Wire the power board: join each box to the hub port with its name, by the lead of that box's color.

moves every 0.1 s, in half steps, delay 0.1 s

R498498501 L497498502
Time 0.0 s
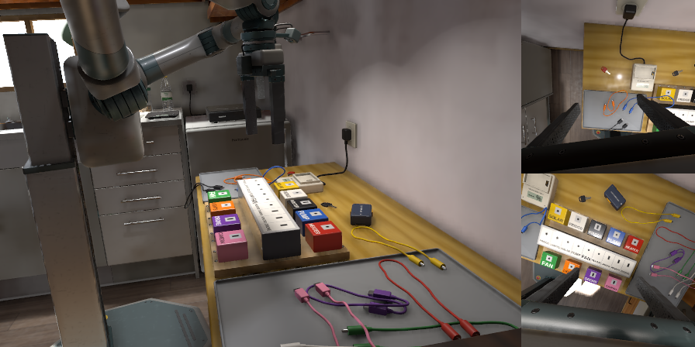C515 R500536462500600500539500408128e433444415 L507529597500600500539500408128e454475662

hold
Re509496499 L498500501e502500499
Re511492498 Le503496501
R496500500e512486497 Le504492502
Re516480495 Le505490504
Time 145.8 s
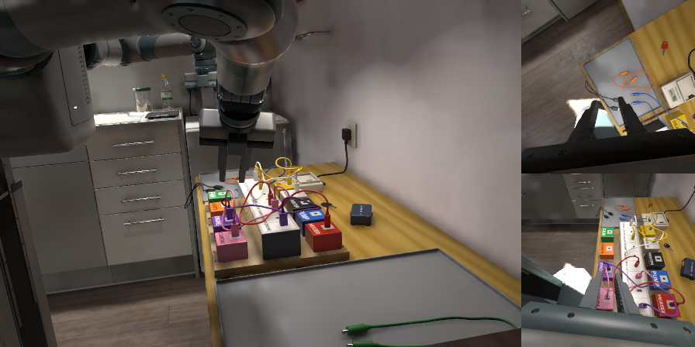C515 R482552449483576562598516507028e492477326 L456547586499600500598501481045e377480617

R558526402459532548500
R561534399456532547500e502492503
R562536398454534544500e509488511
R563536399451534543500e516488523
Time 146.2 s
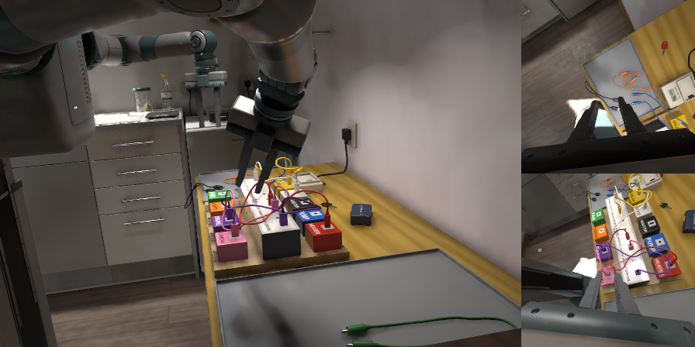C515 R492555435470583548590541484028e490474324 L456547586499600500598501481045e377480617

R562538398449534540500e523490531 Le503500501
R562538398448534538500e527492537
R565536398446534535500
R564538396443534534500
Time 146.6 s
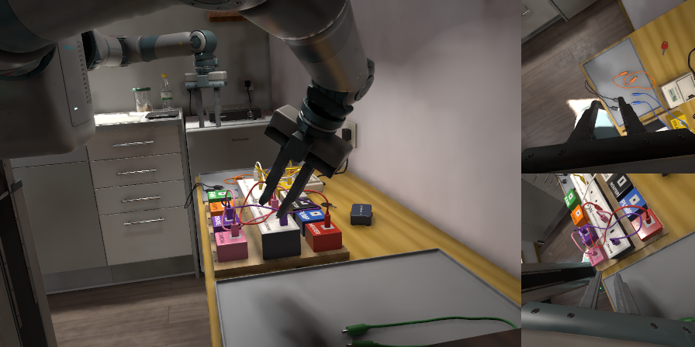C515 R502561419458585532573553456028e492473327 L456547586500600500598500481045e377481617

R564538396442534532500
R564538396441534530500
R566540395439532527500e540534562
R564540396438532525500e543540572
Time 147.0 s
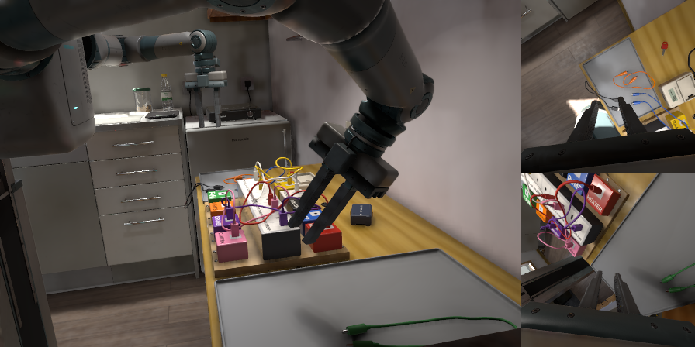C515 R513567402446583516552547428028e498473335 L456547586500600500598501481045e377481617

R563542399436530522508
R559554404435530520500
R553564417436528517511e542584598
R536576439445522514500
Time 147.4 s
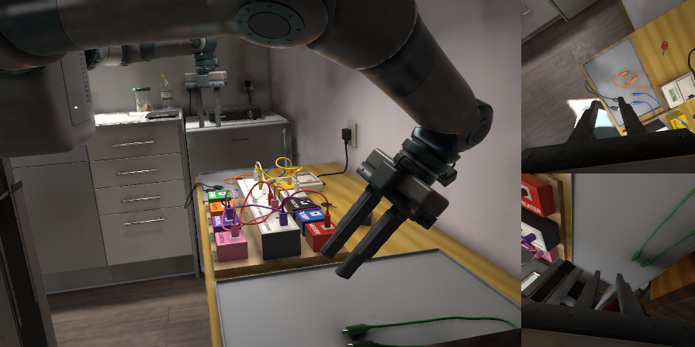C515 R524574386436577499532525409036e504480346 L456547586499600500598501481045e377480617

R520576463458516509500
R506558483474508504500
hold
hold
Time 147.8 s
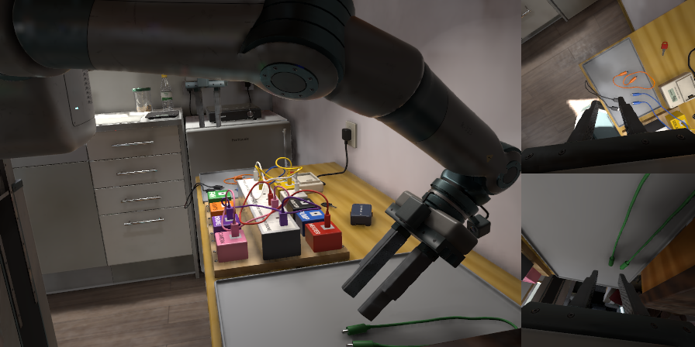C515 R529585379430570488520503402046e508493358 L456547586499600500598501481045e377481617

R498502497497500499500
hold
hold
hold
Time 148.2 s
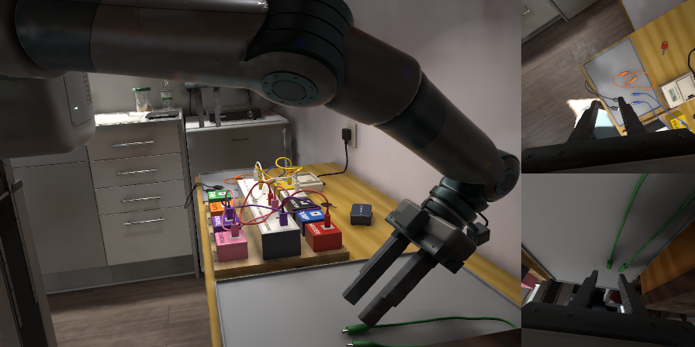C515 R529586379430570486520500402046e509494360 L456547586500600500598500481045e377481617

R497516499500500500476
R497532499
R496542498
R499538498
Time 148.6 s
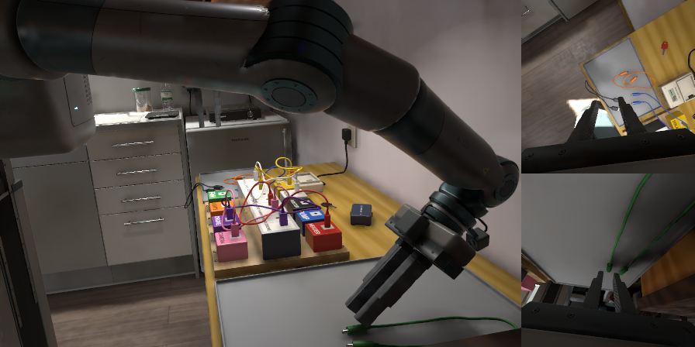C515 R528589379430570486520500402022e509496361 L456547586500600500598500481045e377481617

R498526497
hold
hold
hold
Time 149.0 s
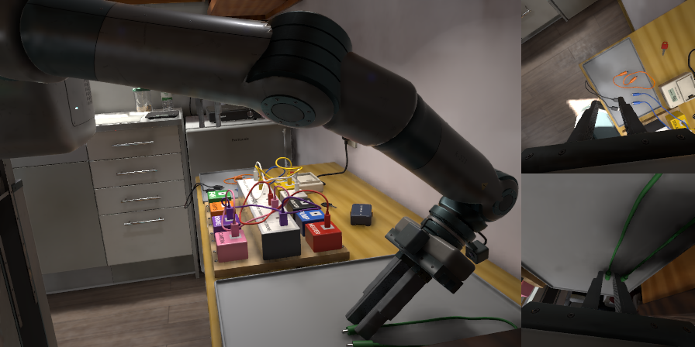C515 R529594379430570486520500402022e509500363 L456547586499600500598501481045e377481617

R497498499500498500478
hold
hold
hold
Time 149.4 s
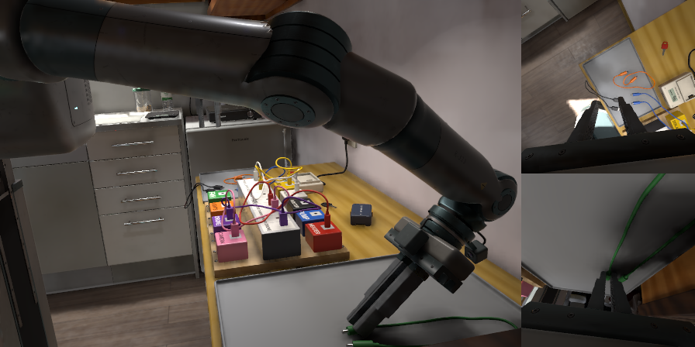C515 R528594379430570485520500402011e509500363 L456547586499600500598501481045e377481617

hold
R499500498
hold
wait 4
R499500498
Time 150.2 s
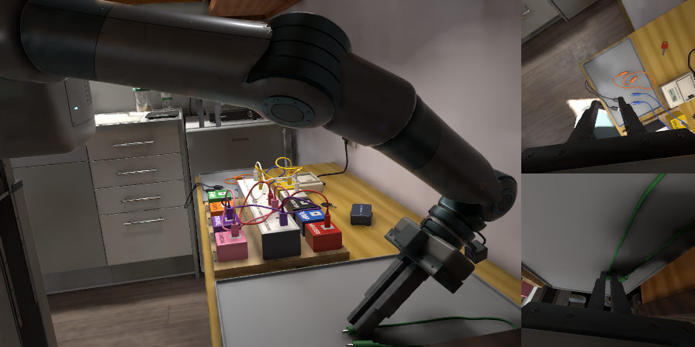C515 R529594379430570485521500402011e509500363 L456547586500600500598500481045e377481617

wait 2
R499472498504498500500
R500440500509494499500e502456480
R498402504522486501500e497428460
R494382513533476504500e493418457
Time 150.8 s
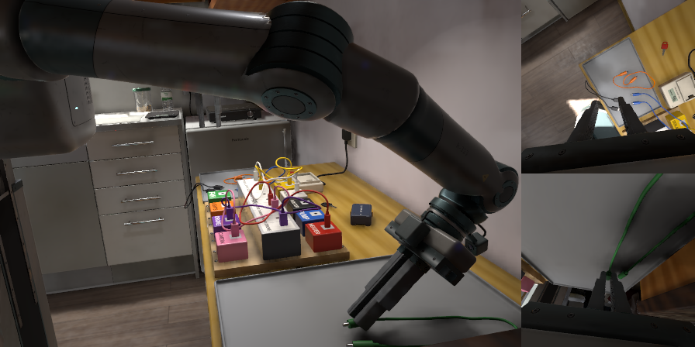C515 R529589379430570486522502403011e509498361 L456547586499600500598501481045e377481617

R487392536545468506500
R480414561551462507500
R474440585554458505500
R471458599554456505500
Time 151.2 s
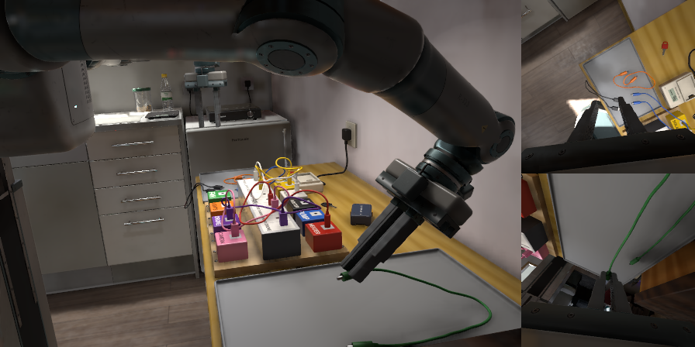C515 R527573385431571490539526411011e507486354 L456547586499600500598501481045e377480617

R469466607556456504500e504494514
R468472610556456504500e506498522
R468472610557456501500e511504526
R468472610557456501500e508506525 Le504502500
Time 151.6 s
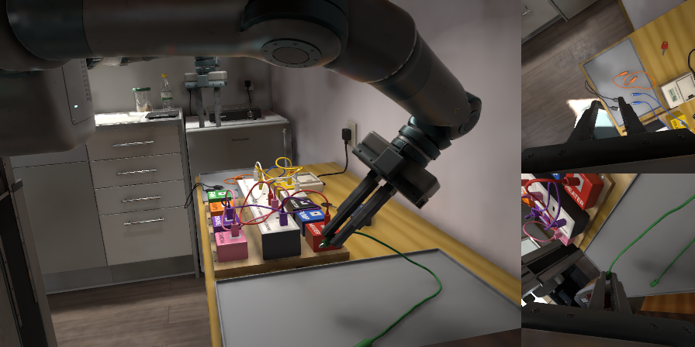C515 R522567402431572495558550436011e508484355 L456547586499600500598501481045e377480617

R469472607556458499500e508510525
R467472608556458499500e508508528
R467474608557456498500
R470472609556456497500
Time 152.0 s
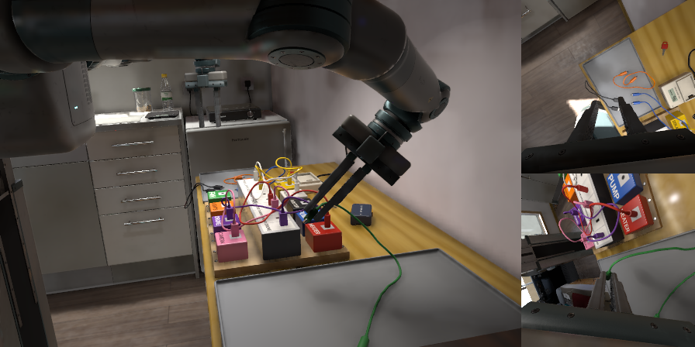C515 R517563420432573501569565469011e509485359 L456547586499600500598501481045e377480617

R470472609556456497500
R468472610555456495500e511516545
R467472608555456495500e510516548
R467472608556456492500e511514549
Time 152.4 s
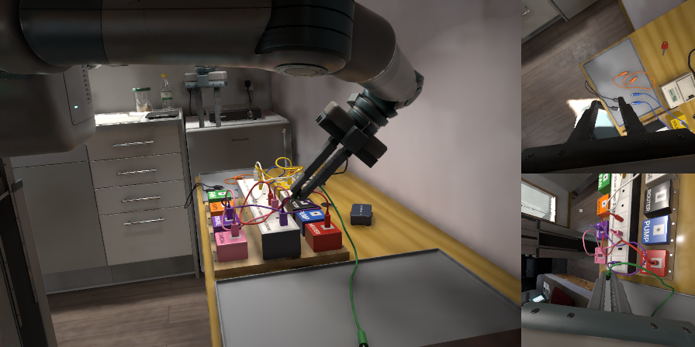C515 R513559438432573506574567509011e511488365 L456547586499600500598501481045e377480617

R469474607556456492500e509520550
R469472607555456490500e509522553
R469470607555456490500e507520554
R469472607555456490500e506522561
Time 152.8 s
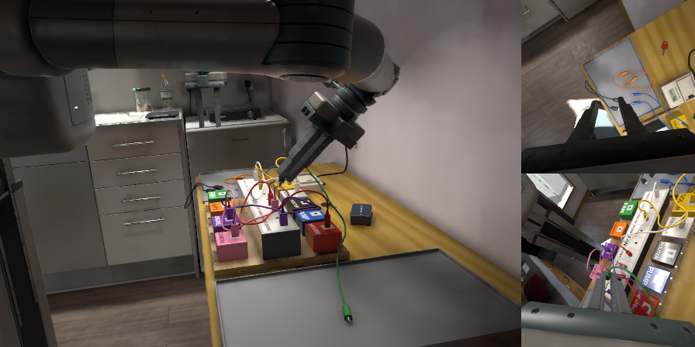C515 R508555456433574512569556546011e512490373 L456547586500600500598500481045e377480617

R467472608554456489500e505522562
R469476607554458489500e504524565
R471492599555458486500e502532562
R474518585555458486500e497546553
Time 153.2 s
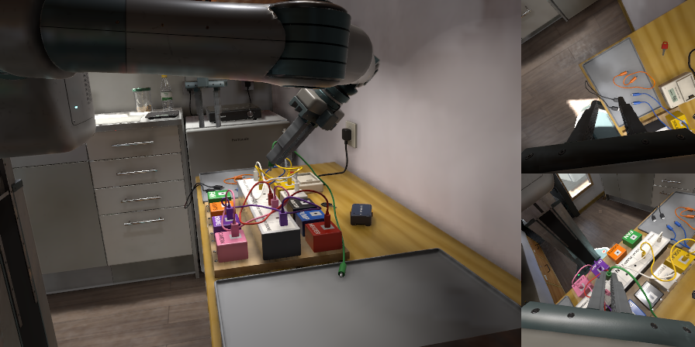C515 R503551473434573517557534575011e513493383 L456547586499600500598501481045e377480617

R482560560550460486500e490566538
R490594534544464488500e485578521
R494606513533474489500
R497596502521484492500
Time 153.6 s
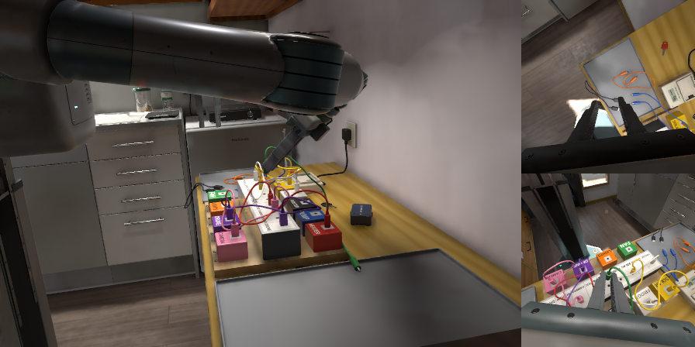C515 R500561483435572522539507592011e512502389 L456547586499600500598501481045e377480617

R497562499511492496500
hold
hold
hold
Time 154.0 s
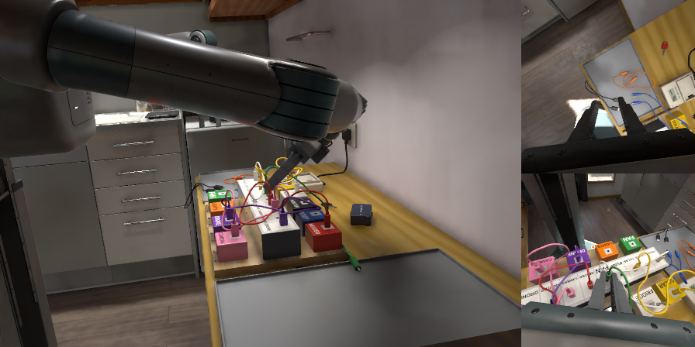C515 R500571484435572524535500594011e510510390 L456547586500600500598500481045e377480617

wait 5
R498496497
hold
hold
R499498498
hold
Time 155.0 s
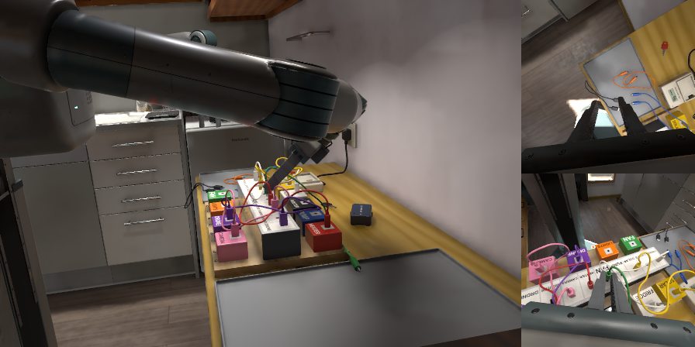C515 R500571483435572524535500594011e510510390 L456547586499600500598501481045e377480617

R499500498
R499504498501500497500
R499510498500500496500
R499514498
R499516498
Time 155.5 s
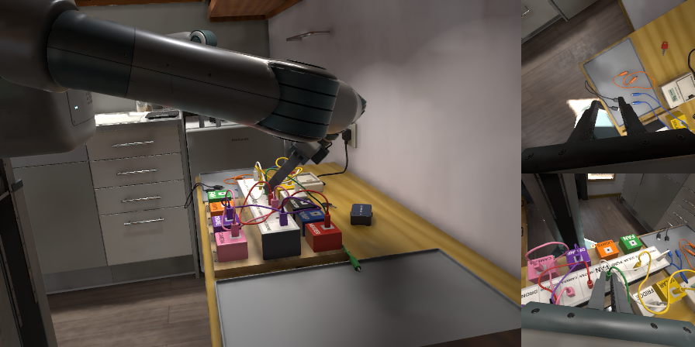C515 R500572484436573524535500594011e510511390 L456547586499600500598501481045e377480617

R499514498
R499514498
hold
R498510497
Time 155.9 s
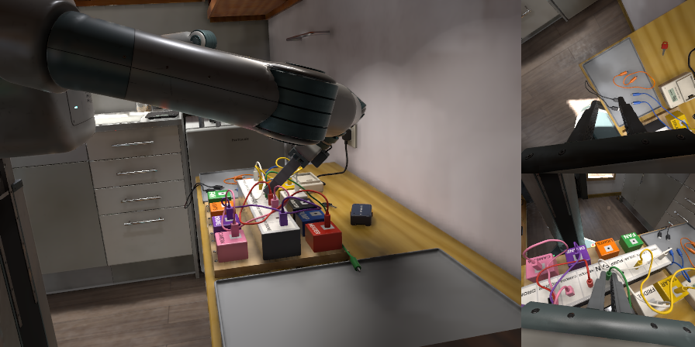C515 R500573484436573524535500594011e510512390 L456547586500600500598500481045e377480617

hold
hold
R499510498
R499512498
R499514498
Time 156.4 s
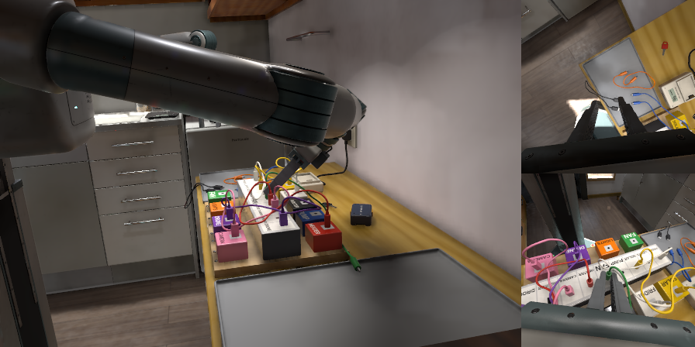C515 R500574484436573524535500594011e510512390 L456547586499600500598501481045e377480617

R499514498
R499514498
R499514498
hold
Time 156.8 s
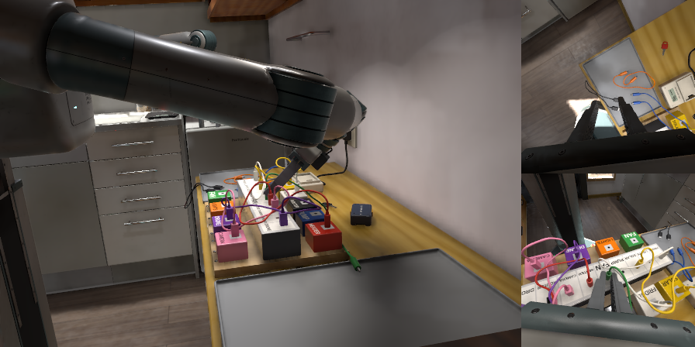C515 R500575484436573524534500594011e509513390 L456547586500600500598500481045e377480617

hold
R499506498
R499498498e503490501
R498496497
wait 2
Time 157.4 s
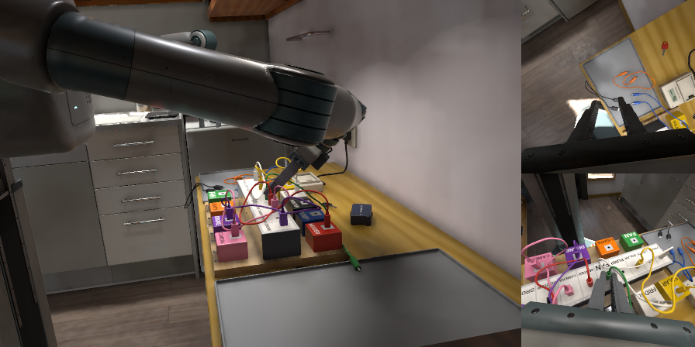C515 R500575484436573524535500594011e510512390 L456547586499600500598501481045e377480617

hold
R499496498
R499496498500500500514
hold
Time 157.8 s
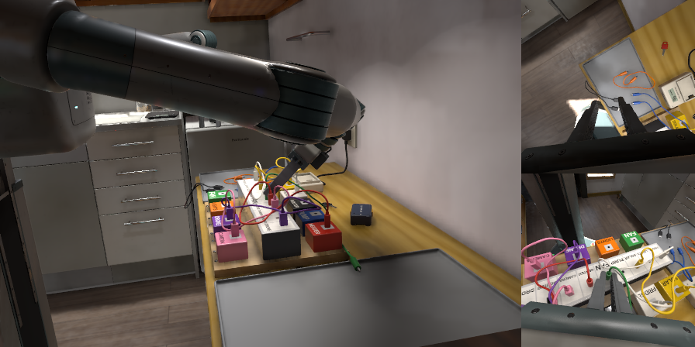C515 R500575484437574524535499594011e510511390 L456547586499600500598501481045e377480617

hold
hold
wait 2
R514476492
R528454485
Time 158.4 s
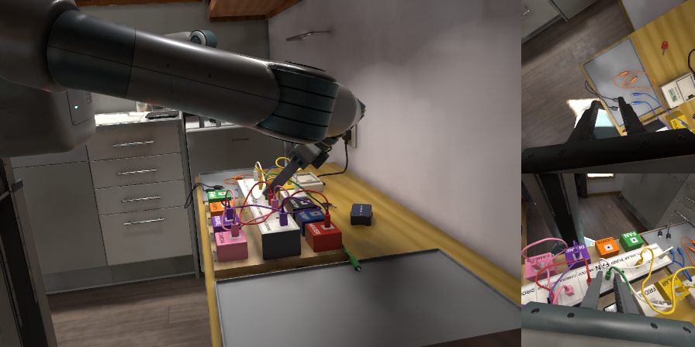C515 R501574483436574524535500594025e510511390 L456547586499600500598501481045e377480617

R546430479
R549416477497500499500
R543398479488504496500e517426509
R535388477476510491500e517404506
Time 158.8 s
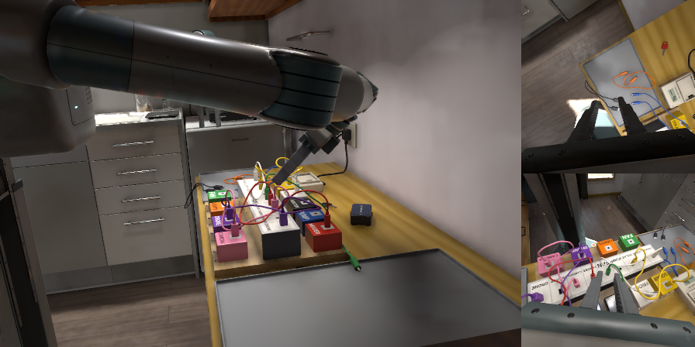C515 R507564481437574523535500594025e511506389 L456547586499600500598501481045e377480617

R533406457463518485500e517394497
R539434432453524479500
R548466408445528475500
R554486395443530471500
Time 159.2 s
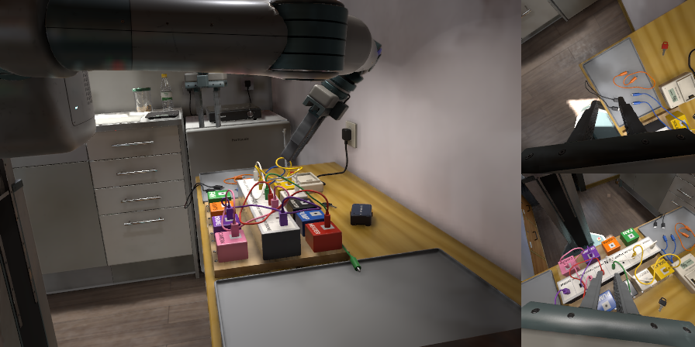C515 R513550474445583513545515588025e514491388 L456547586500600500598500481045e377481617

R558498386442532469500
R559504385446532467500e498438478
R559504385446534465500e497440479
R559504385450534463500e496440481
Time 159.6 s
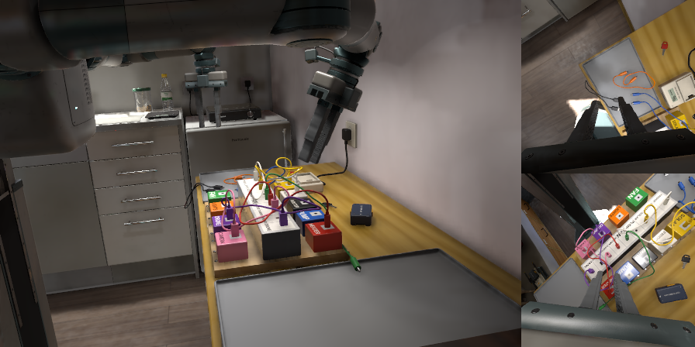C515 R523550456461592494563531571025e514480383 L456547586499600500598501481045e377480617

R558508386450534460500
R555514390452534459503
R552530399454534455500
R548550408456534454507
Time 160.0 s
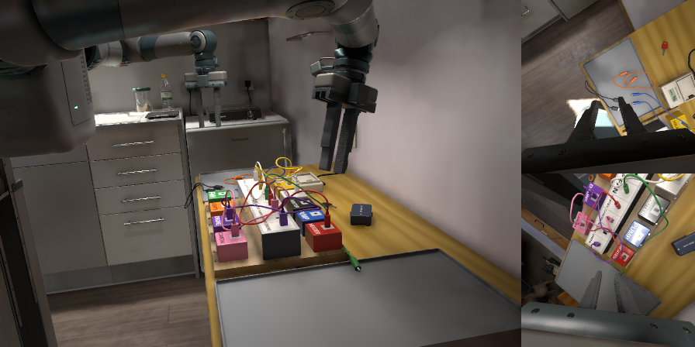C515 R532551439479594474582532548028e513471380 L456547586499600500598501481045e377480617

R537578426460532452500
R527604444462530453507e508540544
R517624466467526457500e508558560
R508630481472522461504e509570569
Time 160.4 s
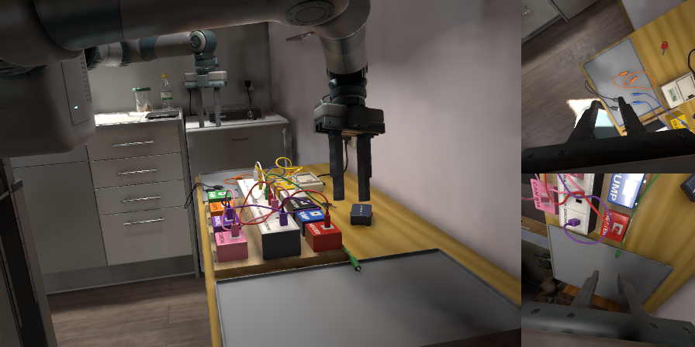C515 R539564427496590456595517526042e513472381 L456547586500600500598500481045e377480617

R502618492480518467500
R500596496485514474500
R501560497
hold
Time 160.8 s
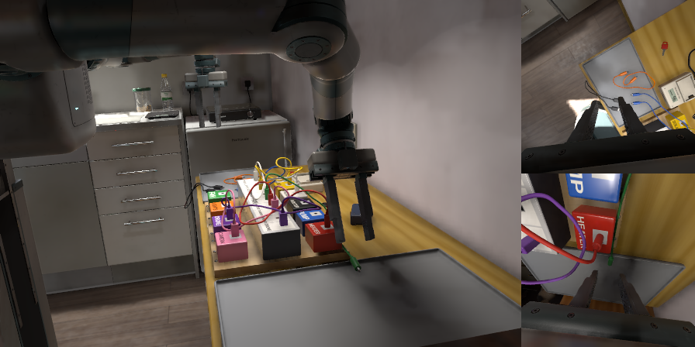C515 R540584426507583444599501514046e514485393 L456547586500600500598500481045e377481617

hold
R497502499501500497500
hold
hold
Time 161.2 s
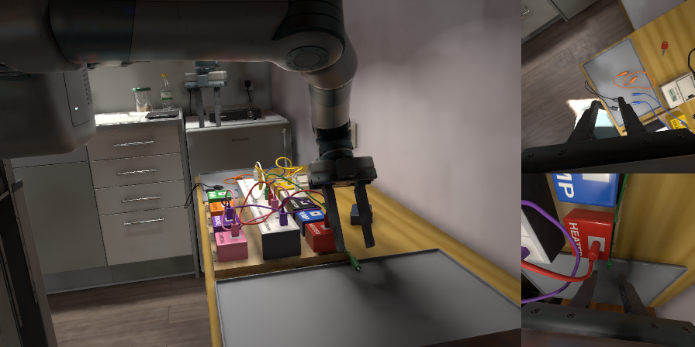C515 R540585426508583444599500513046e514486393 L456547586500600500598500481045e377481617

hold
R499514498498500501472
R499528498497502499500
R499538498
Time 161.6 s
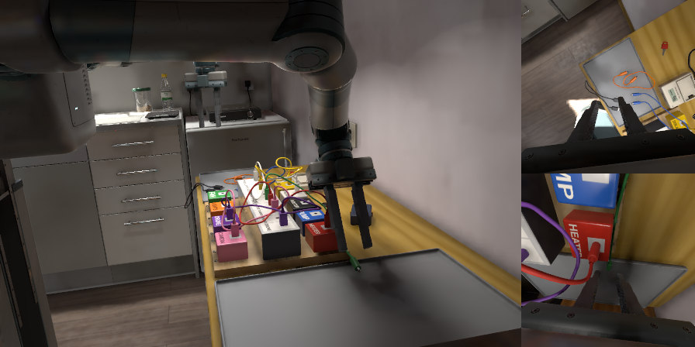C515 R540586426508582444599500513023e514486393 L456547586500600500598500481045e377481617

R499536498
R498526497
R498512497500500500500
hold
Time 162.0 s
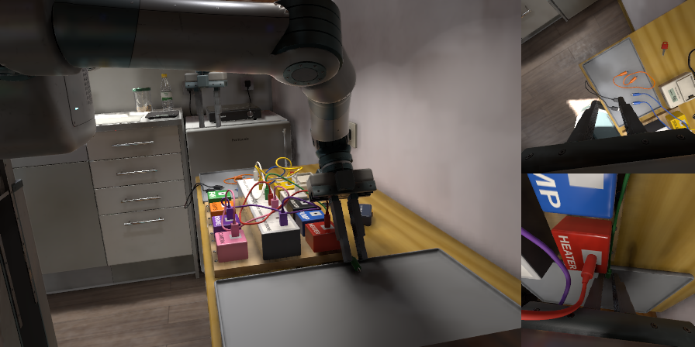C515 R540592426507582443599500512018e514491395 L456547586499600500598501481045e377481617

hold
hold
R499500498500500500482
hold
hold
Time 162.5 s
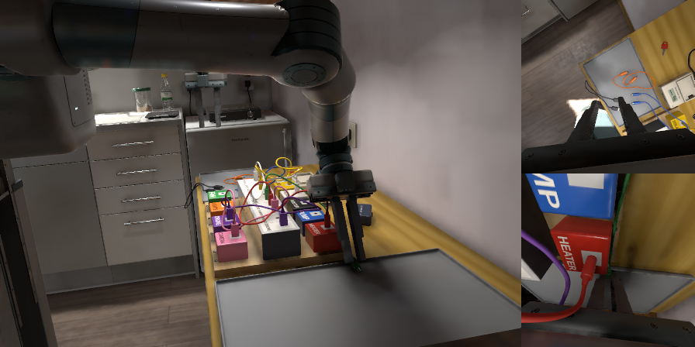C515 R540592426507582443599500513012e514491395 L456547586500600500598501481045e377481617

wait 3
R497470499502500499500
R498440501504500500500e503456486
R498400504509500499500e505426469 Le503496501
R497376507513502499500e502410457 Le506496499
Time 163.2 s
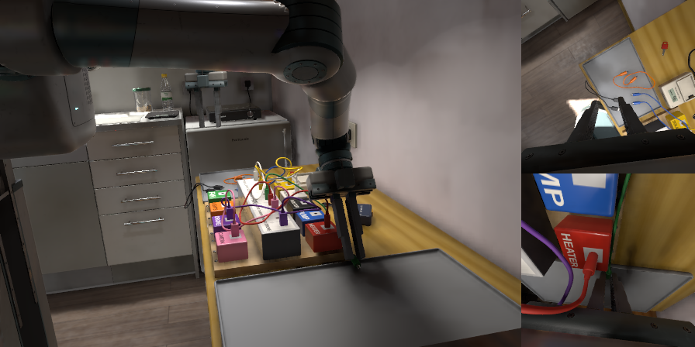C515 R540589426508582444599500513011e514489394 L456547586499600500598501481045e377481617

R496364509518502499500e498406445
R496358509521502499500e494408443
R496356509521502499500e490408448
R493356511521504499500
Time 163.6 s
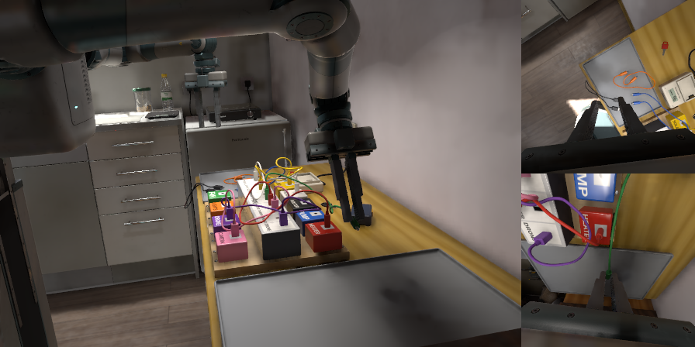C515 R539569428508587451599498512012e514474386 L456547586499600500598501481045e377480617

R480360517523504500500
R462366523526504501500
R435386532531504500500
R410406540534504498500e477446442
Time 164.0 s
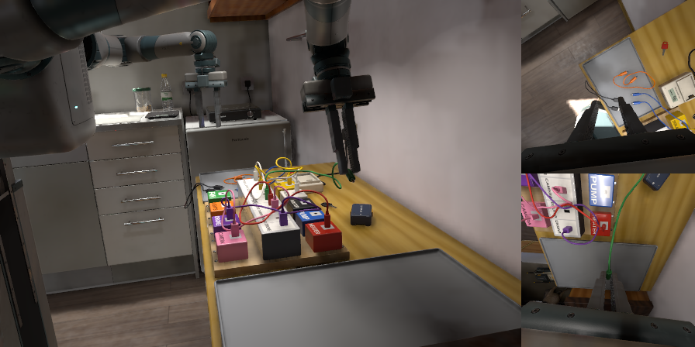C515 R537546431508592462599496510011e511460376 L456547586499600500598501481045e377480617

R387434544537504499500
R371454549538504501500
R363470552539504502500
R361476553539504502500
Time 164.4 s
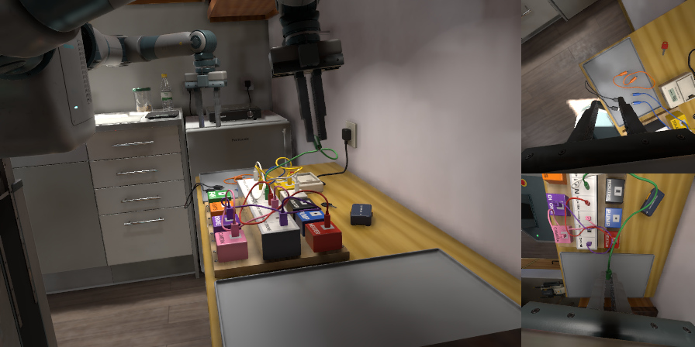C515 R521534438509598481599492507011e508453367 L456547586499600500598501481045e377480617

R361478553539506502500e491496473
R361480555539506502500e494494485
R361482560539506502500
R364486565540504504500
